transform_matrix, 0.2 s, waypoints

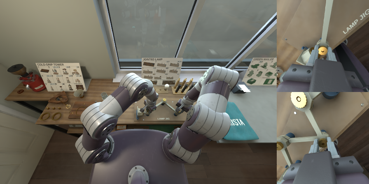R 340 -344 96, 0 0 -100, -66 -75 0, 29. L 340 -87 99, -1 2 -100, -85 -53 0, 29. Base. Head 0 54. Camera 13 1 823, 58 0 -81, 0 -100 0
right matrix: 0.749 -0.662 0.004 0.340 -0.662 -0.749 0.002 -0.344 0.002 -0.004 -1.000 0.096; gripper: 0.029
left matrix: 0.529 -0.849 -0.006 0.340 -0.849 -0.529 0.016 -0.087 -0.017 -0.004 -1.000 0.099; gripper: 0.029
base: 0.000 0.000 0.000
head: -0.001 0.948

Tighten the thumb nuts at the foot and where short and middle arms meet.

right matrix: 0.342 -0.940 0.004 0.340 -0.940 -0.342 0.000 -0.345 0.002 -0.003 -1.000 0.093; gripper: 0.000
left matrix: 0.060 -0.998 0.000 0.340 -0.998 -0.060 0.009 -0.089 -0.009 0.000 -1.000 0.094; gripper: 0.000
